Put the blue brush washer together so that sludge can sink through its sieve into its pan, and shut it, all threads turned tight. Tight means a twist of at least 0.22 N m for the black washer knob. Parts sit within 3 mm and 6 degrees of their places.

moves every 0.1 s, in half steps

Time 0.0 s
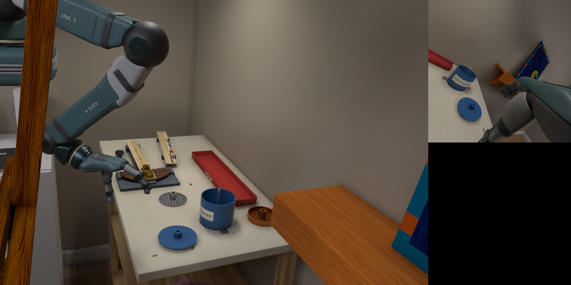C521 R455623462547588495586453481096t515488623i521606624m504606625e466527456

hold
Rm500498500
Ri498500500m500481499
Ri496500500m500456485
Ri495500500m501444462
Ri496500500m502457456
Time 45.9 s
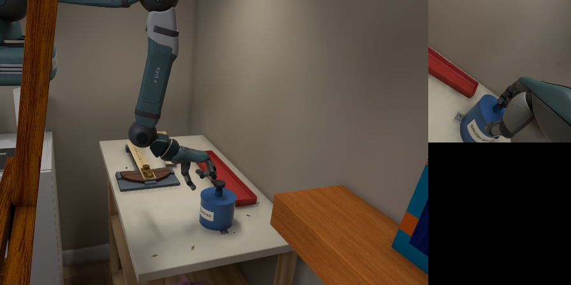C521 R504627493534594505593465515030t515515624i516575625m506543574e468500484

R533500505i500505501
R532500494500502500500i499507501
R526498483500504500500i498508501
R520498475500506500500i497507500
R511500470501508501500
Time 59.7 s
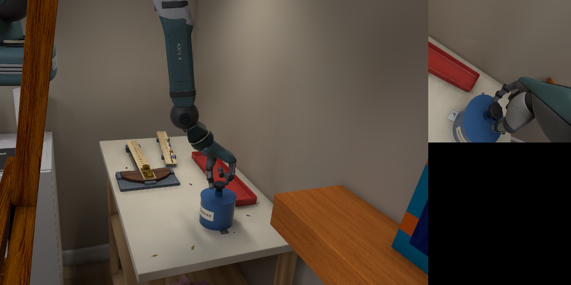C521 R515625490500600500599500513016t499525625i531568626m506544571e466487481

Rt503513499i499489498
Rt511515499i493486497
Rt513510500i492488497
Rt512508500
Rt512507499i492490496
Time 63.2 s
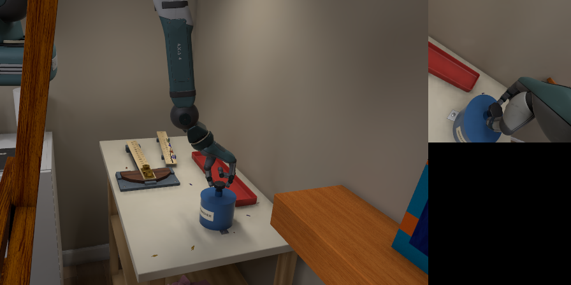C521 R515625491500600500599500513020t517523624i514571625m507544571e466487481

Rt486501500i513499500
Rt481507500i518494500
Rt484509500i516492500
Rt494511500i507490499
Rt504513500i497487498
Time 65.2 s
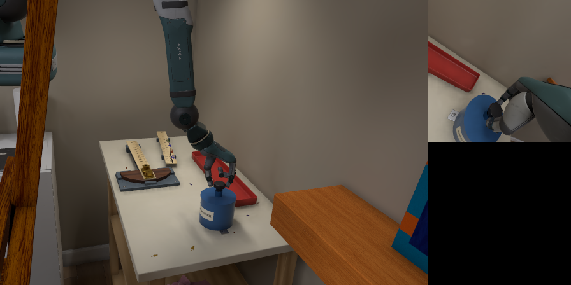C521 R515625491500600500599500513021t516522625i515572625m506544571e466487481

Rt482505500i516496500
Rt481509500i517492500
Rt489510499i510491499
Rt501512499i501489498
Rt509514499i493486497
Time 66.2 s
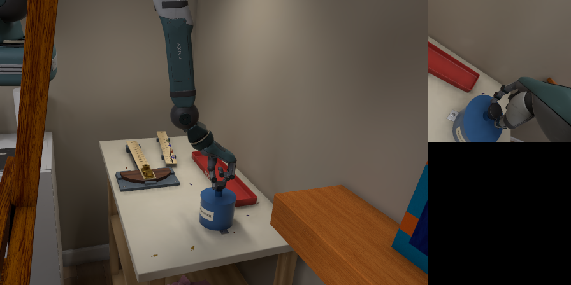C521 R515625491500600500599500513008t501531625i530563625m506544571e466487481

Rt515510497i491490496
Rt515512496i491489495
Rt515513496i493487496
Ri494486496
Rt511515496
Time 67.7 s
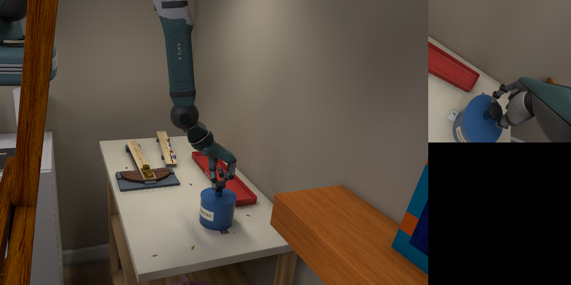C521 R515625490500600500599500513005t498533625i533561625m506544571e466487481

Rt512509499i492489497
Rt512508499i493490497
Rt513508499i493490496
Rt514508498i492490496
Rt516509498i491491496
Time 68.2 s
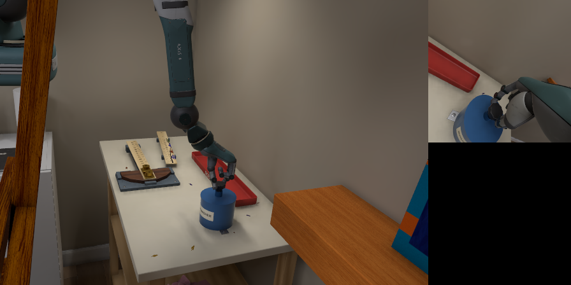C521 R515625491500600500599500513006t499532624i529562625m506544571e466487481

Rt517509497i491491496
Rt519511497i492490496
Rt519512497i493489496
Rt519513497
Rt515497501i495503500
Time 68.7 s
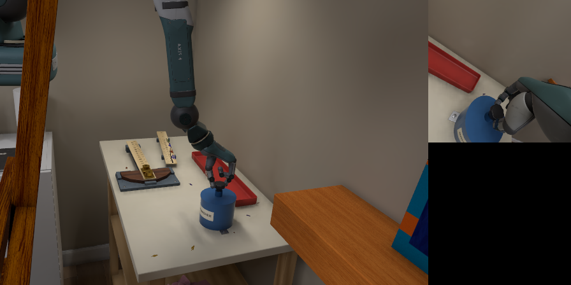C521 R515625492500600500599500514013t503527623i518566625m506544571e466487481

Rt514495501i496506500
Rt512495501i497506500
Rt499497500i503503500
Rt488500500i511499500
Rt482506500i517495500
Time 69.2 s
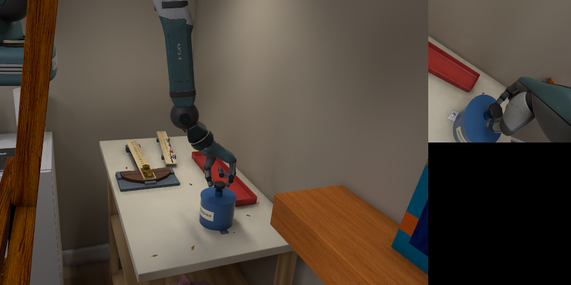C521 R515625491500600500599500513022t513521624i519572626m506544571e466487481

Rt482509500i516492500
Rt491510500i508491500
Rt502513499i498488498
Rt510515499i492485497
Rt513510500
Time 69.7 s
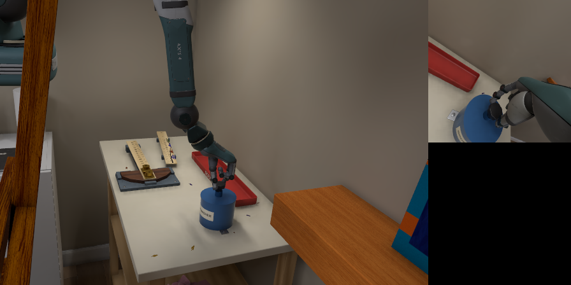C521 R515625490500600500599500513004t498534624i532561625m506544571e466487481

Rt512508500i493490497
Rt513508499i493490496
Rt514508498i492490495
Rt516508497i492490495
Rt518508498i491491496
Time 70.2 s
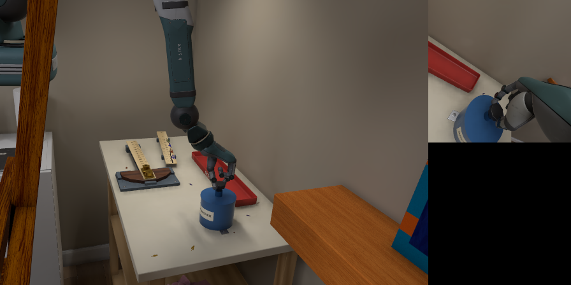C521 R515626491500600500599500513006t498532623i527563625m506544571e466487481

Rt519509497i491490496
Rt521510498i491490497
hold
Rt518511499i496489497
Rt517506500i498494498
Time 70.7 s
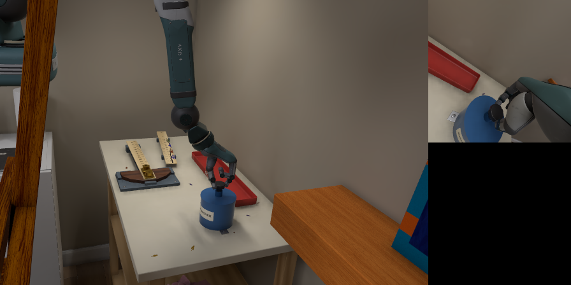C521 R516626491501600500599499514011t499529622i517566625m506544571e466487481

Rt518496502i498502500
Rt518492502i497507500
hold
Rt505497500i499503500
Rt500499500
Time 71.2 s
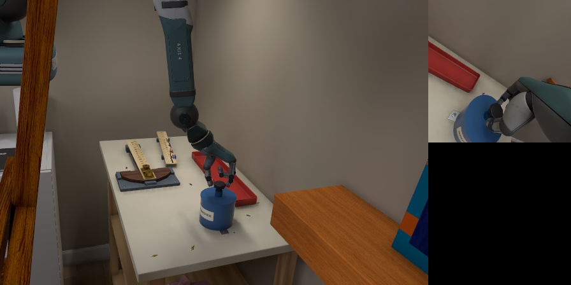C521 R515625491500600500599500513022t516521624i514573625m506544571e466487481

Ri501500500
Ri500499500
Ri501500500m500500502
Rt499500500
Rt499499500i500501500m500500502
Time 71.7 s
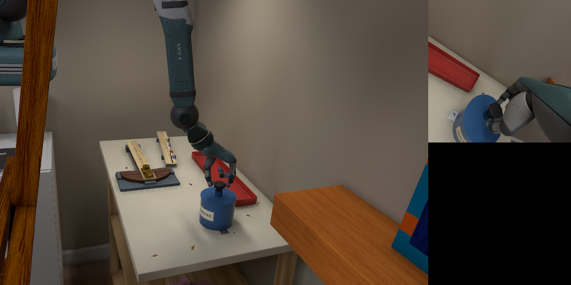C521 R515625490500600500599500513023t515521624i516573626m506544572e466487481

Rt500488500i500512500m500499502
Rt500488500
hold
hold
hold
hold
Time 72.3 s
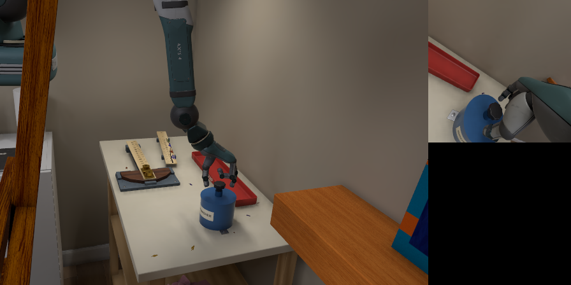C521 R515625490500600500599500513040t515509624i515584626m507543574e466487481

R500488500
R500470500
R497446500501500496500
R493426499501500490500
R489422498503500481500
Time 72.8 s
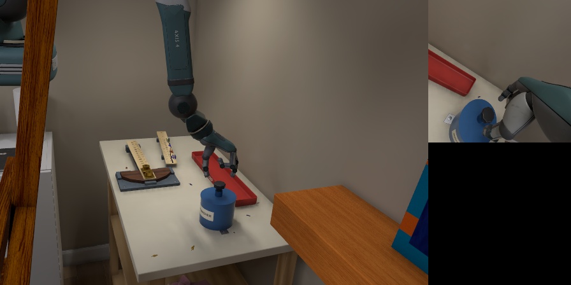C521 R515615490504600500599496513040t515509624i515584626m507543574e463478480

R481430497504500471500
R479442497504500469500
R480452498504500469500
R483464498504500474500
R489474498503500481500
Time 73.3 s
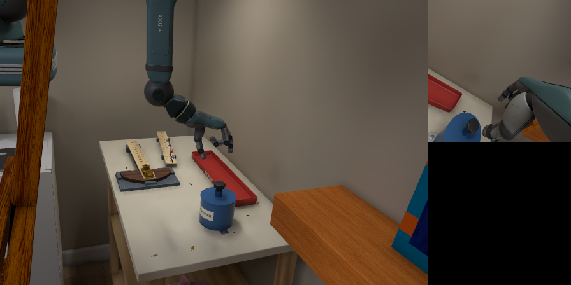C521 R511600490529596504595471512040t515509624i515584626m507543574e460470480

R493486499502500489500
R497494500
hold
hold
hold
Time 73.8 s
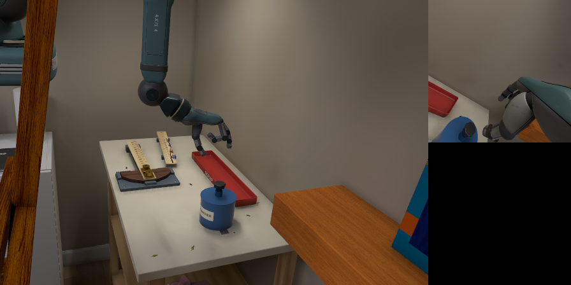C521 R510598490534594504593466512040t515509624i515584626m507543574e460470480

hold
hold
hold
hold
hold
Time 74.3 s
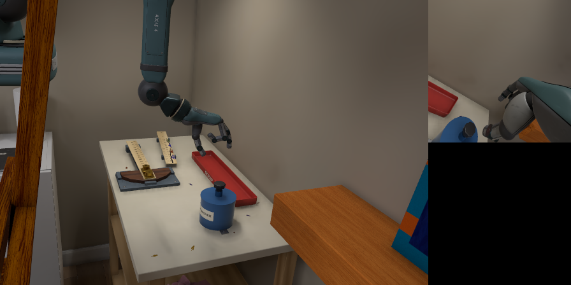C521 R510598490534594504593466512040t515509624i515584626m507543574e460470480

done
